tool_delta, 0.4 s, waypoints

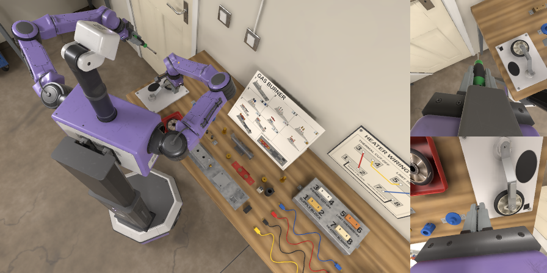R -84 1161 857, 1 100 0, -61 0 80, 7. L -285 1039 1079, 54 82 20, 12 16 -98, 25. Base. Camera 1250, 6 89 45, 100 -7 0

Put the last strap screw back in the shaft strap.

R585558502500500419497 L500500499500500500484 B500500500
